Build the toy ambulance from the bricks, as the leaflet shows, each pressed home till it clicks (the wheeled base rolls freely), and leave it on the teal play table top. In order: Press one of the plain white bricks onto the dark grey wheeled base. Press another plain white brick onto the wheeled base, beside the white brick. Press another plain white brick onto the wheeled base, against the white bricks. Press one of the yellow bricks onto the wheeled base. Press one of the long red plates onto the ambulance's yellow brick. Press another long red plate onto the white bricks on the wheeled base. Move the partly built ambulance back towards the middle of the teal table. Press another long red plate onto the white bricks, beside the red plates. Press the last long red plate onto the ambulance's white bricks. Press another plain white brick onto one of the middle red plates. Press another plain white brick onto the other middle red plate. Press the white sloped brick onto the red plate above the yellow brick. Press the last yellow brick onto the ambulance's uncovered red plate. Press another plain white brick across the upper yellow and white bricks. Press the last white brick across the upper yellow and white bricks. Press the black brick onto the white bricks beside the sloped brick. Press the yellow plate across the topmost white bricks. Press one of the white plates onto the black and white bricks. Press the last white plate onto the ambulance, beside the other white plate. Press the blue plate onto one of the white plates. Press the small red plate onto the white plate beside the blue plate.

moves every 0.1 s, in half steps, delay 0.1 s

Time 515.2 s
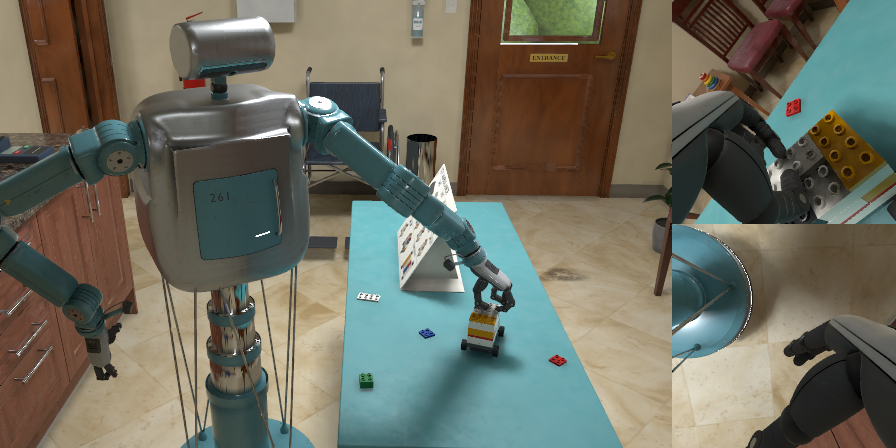C524 R365734596503555583491583446096t515488623i521606624m504606625e319630565 L602721619501600499408501539008t518470607i518438608m506455563e540629595

L501504498501500503500t500497498i500504498
L501508498t500500499i500499500
Lt500501500
L500502500t500502500i500498500
L500496500t500503501i500497501
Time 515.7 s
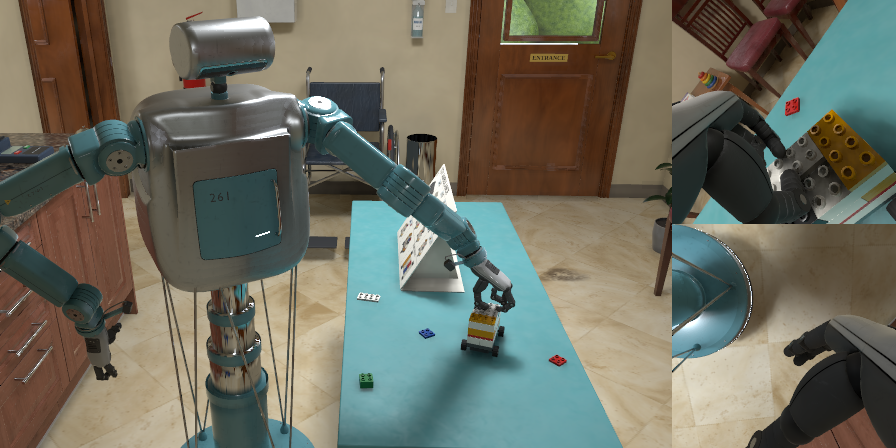C524 R365734596503555583491583445096t515488623i521606624m504606625e319630565 L602721619500600499408500539009t518470606i518438607m506455563e540629595

L501492498t499504501i499496500
L501490498t499502500i499496500m500501502
Lm500501506
hold
Lm500500506
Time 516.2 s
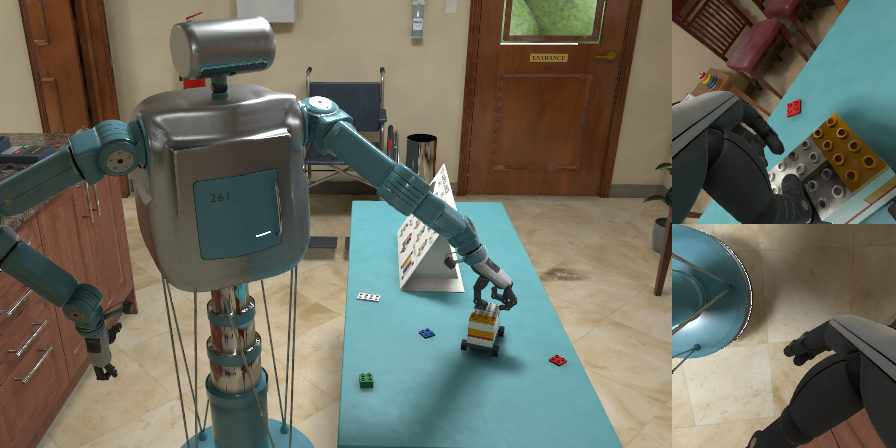C524 R365734596503555583491583446096t515488623i521606624m504606625e319630565 L602719619500600499408500539014t517474607i517433607m506456567e540628595

Lm500500506
L500486500
L500468500
L499468502
Lm500500501e505484498
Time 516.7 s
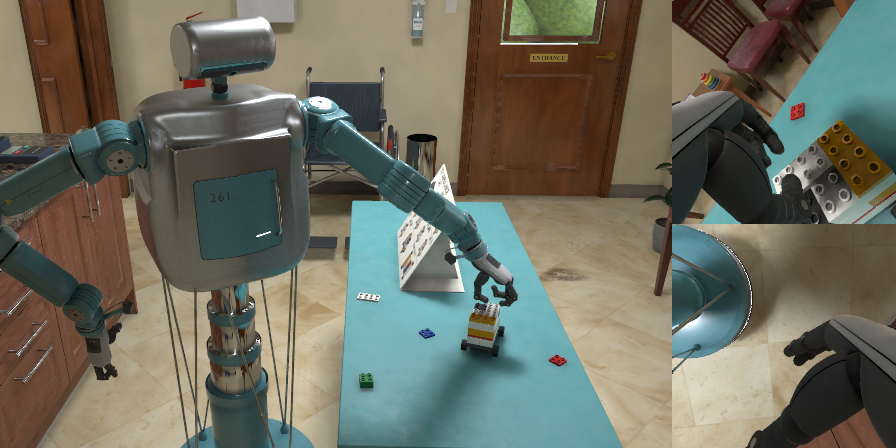C524 R365734596503555583491583446096t515488623i521606624m504606625e319630565 L602715619500600499408500539014t517474607i517432607m506456574e539626594

L500498500
hold
hold
B497494500
B491483500
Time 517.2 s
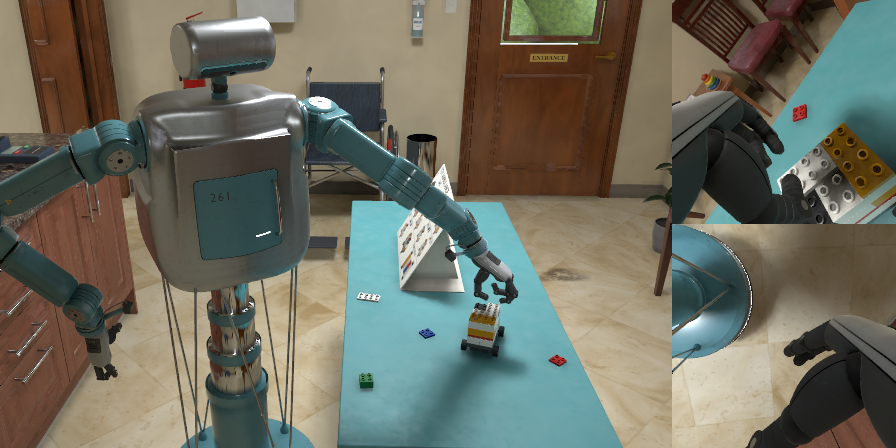C524 R365734596503555584491583446096t515488623i521606624m504606625e319630565 L602714619499600499408500539014t517474607i517432607m506456574e540624593

B486473500
B485471500
B489479500
hold
hold
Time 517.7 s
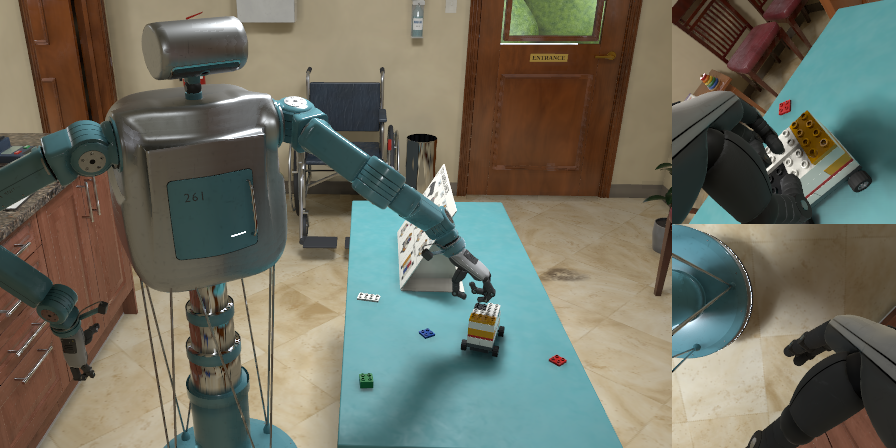C524 R350734596504555583491583446096t515488623i521606624m504606625e305630565 L588714619500600499408500539014t517474607i517432607m506456574e526624593

hold
hold
hold
hold
hold
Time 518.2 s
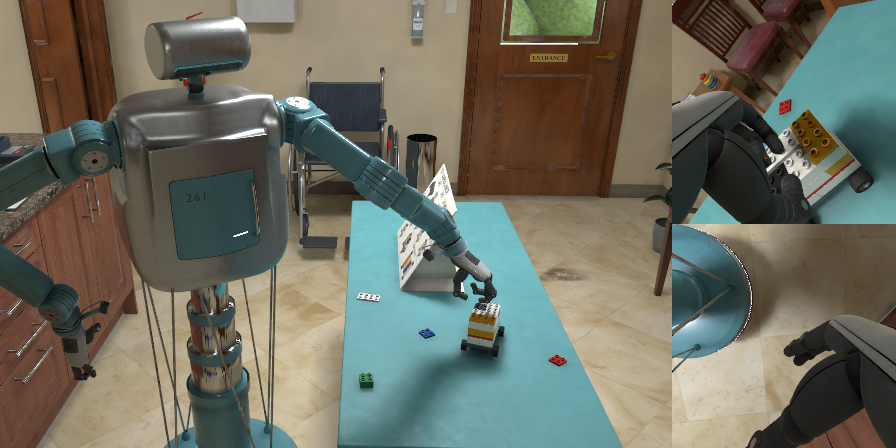C524 R352734596503555583491583446096t515488623i521606624m504606625e306630565 L589714619500600499408500539014t517474607i517432607m506456574e527624593

Le493510496
Le477532493
Le462552492
Le455562495
Le456564503
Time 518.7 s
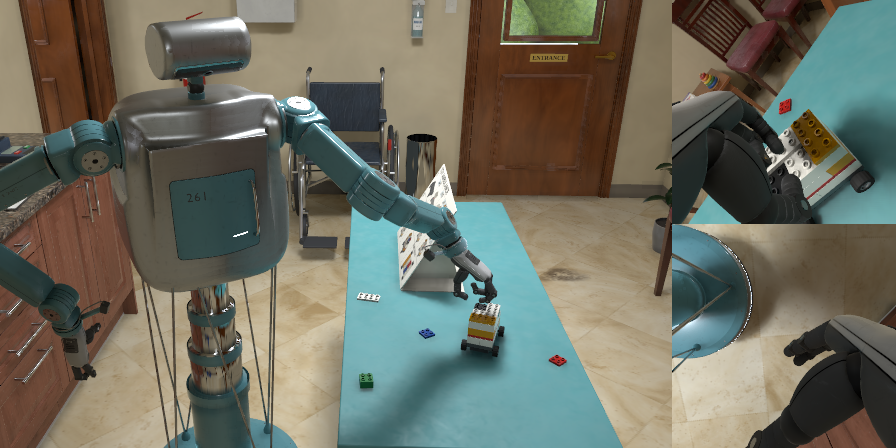C524 R352734596503555583491583446096t515488623i521606624m504606625e306630565 L589714619499600500408500539014t517474607i517432607m506456574e523630592

Le458562508
Le469546509
hold
hold
hold
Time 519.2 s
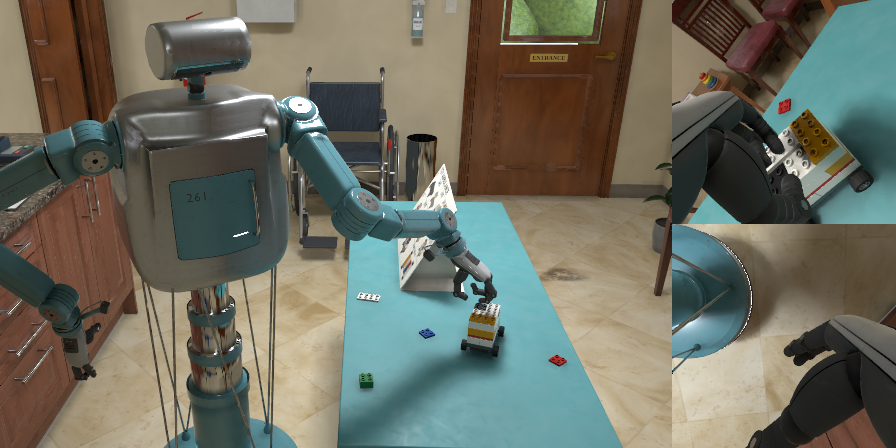C524 R352734596503555583491583445096t515488623i521606624m504606625e306630565 L589714619499600500408500539014t517474607i517432607m506456574e514642593

L479496519500510500500
L455494540500522500500
L430506563500538500500
L416522578500550500500e489564553
L409532586500560500500e491572572
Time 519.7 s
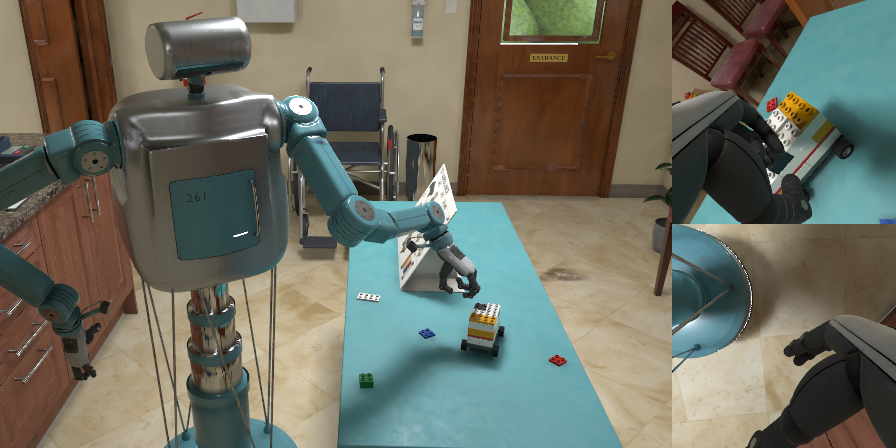C524 R352734596503555583491583446096t515488623i521606624m504606625e306630565 L576716631500600500421500561014t517474607i517432607m506456574e511652600

L407536587500566500500e488574586
L406536589500570500500e483572597
L410532585499568502500e479564599
L432524564499554502500e480544580
L456518543499536502500e485526553
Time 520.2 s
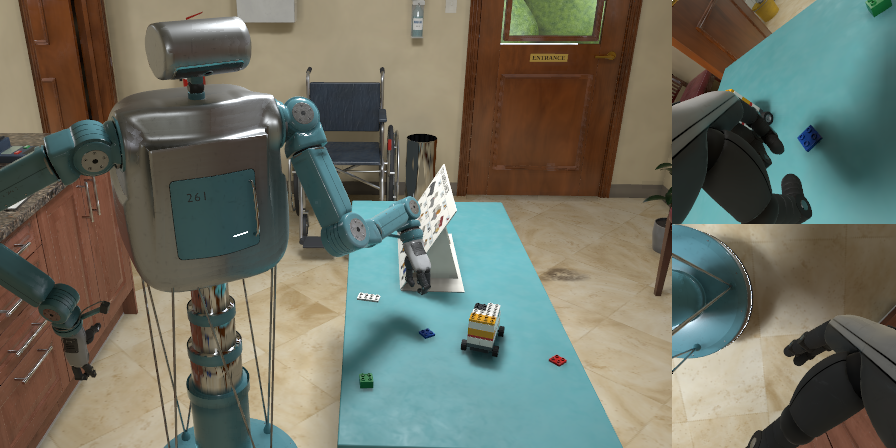C524 R352734596503555583491583445096t515488623i521606624m504606625e306630565 L553724652500600500467500594014t517474607i517432607m506456574e506668622

L467514530499524502500
L473512531501522498500e463530555
L471510530500524500500e425544587
L461514532499526502500e424536592
L440522548499536502500e424524605
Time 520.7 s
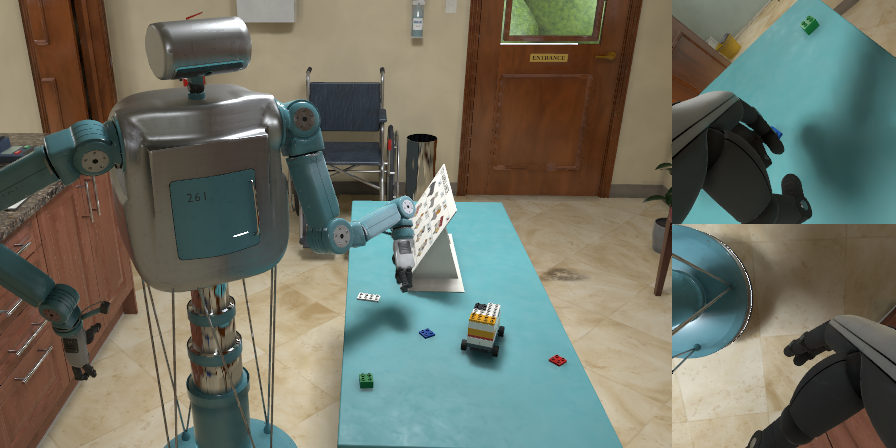C524 R352734596503555583491583445096t515488623i521606624m504606625e306630565 L545727661500600501490499599014t517474607i517432607m506456574e494676640

L425530565498546499500e422512620
L421534572498546499500e424498619
L431536566498538499500e437488603
L451538545500524500500e459486573
L473540522500510500500e479488546
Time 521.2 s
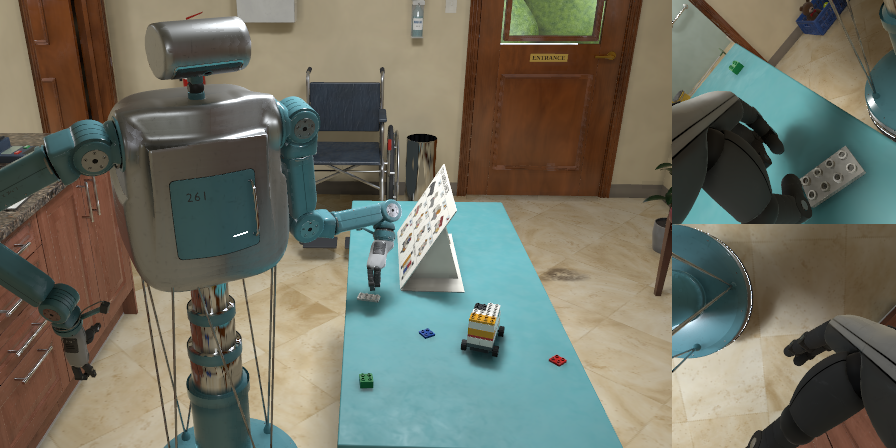C524 R352734596503555583491583445096t515488623i521606624m504606625e306630565 L528735676500600500523500597014t517474607i517432607m506456574e479677664

L491526509500504500500e493492523
L498510504
hold
hold
L500506500
L501514498e500498509
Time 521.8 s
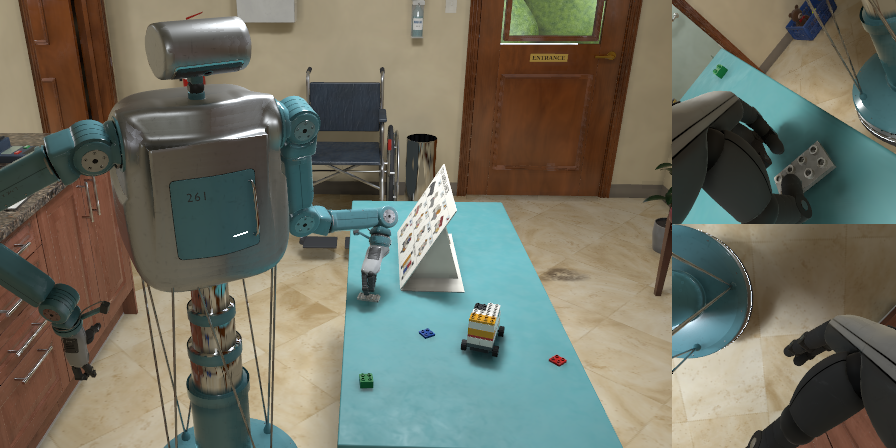C524 R352734596503555584491583446096t515488623i521606624m504606625e306630565 L526739678500600500527500596014t517474607i517432607m506456574e477675670

L501522498e500496513
L500524500t501497500i500503500e503496513
L500518500t501495500i501505500
L500510500
L500506500i500505500
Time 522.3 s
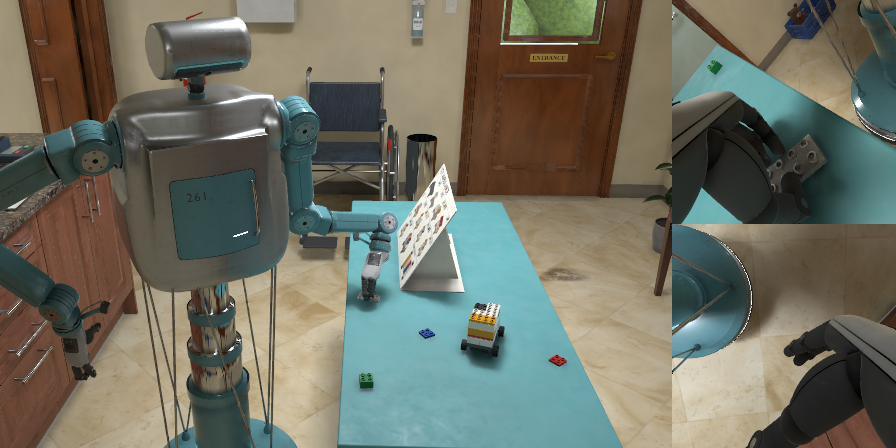C524 R352734596503555583491583445096t515488623i521606624m504606625e306630565 L526744677500600500527500596010t517471607i518435608m506456574e477674672

Li500505500
Lt500501499i500501500
Lt500497498i501504498m500500497
Lt500493497i501506497
Lt500493497m500500497e492490525
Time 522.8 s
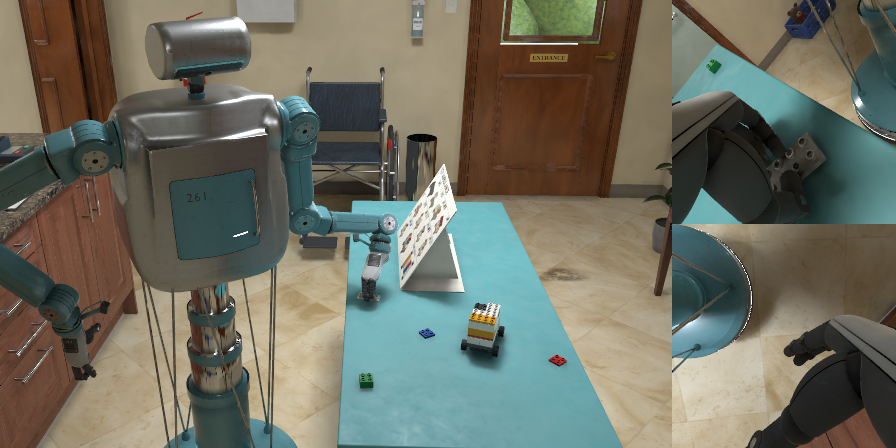C524 R352734596503555584491583446096t515488623i521606624m504606625e306630565 L526745677500600500526500596008t518470606i518438607m507456572e477674672

L502500501t501491496i502509496m500500497e486480549
Lm500500497e488474559
Lm500500497e492470561
Li501509496m500500497e496466561
Le502462559
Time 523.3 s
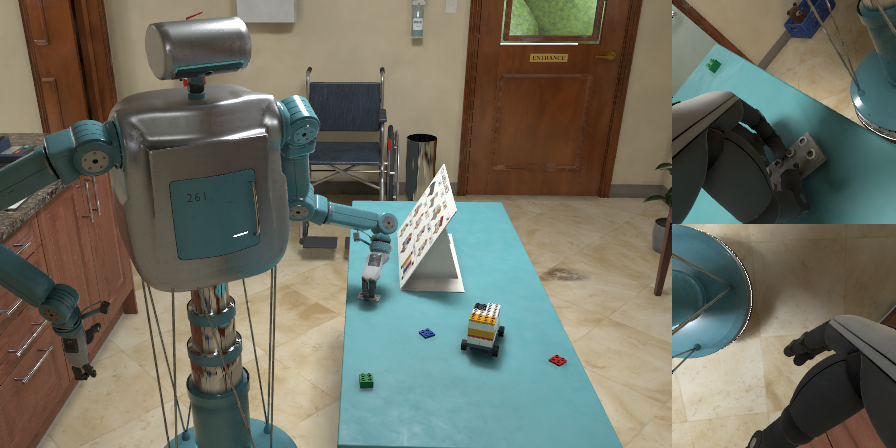C524 R352734596503555584491583446096t515488623i521606624m504606625e306630565 L526745677500600501527500596007t518470607i519438608m507456568e475669683

Lm500500497e507460557
Le513460554
L498502499e512470538
Lm500499498e505486516
hold
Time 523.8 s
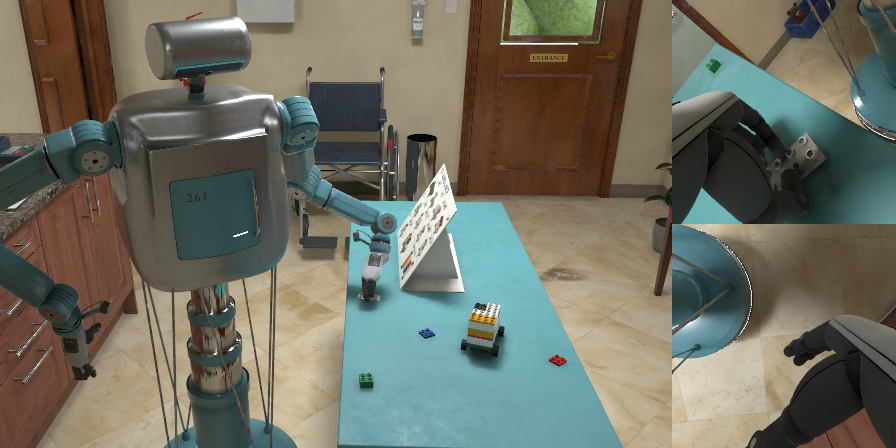C524 R352734596503555584491583446096t515488623i521606624m504606625e306630565 L526745677500600500526500596007t518469607i518438608m507456564e477660697

hold
L496472500498500499500
L491440500
L479412503
L470396503
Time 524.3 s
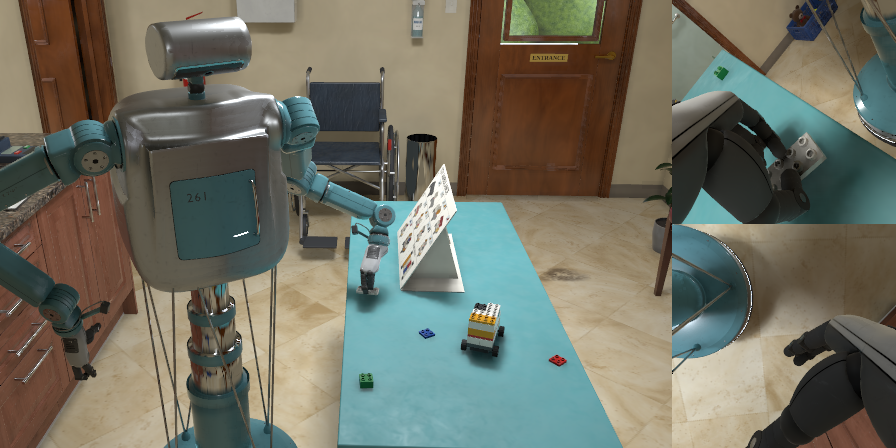C524 R352734596503555583491583445096t515488623i521606624m504606625e306630565 L525736677500600500526500596008t518469607i518438608m507455563e474657700

L463386502
L467384499
L488388483
L518400464
L555432445
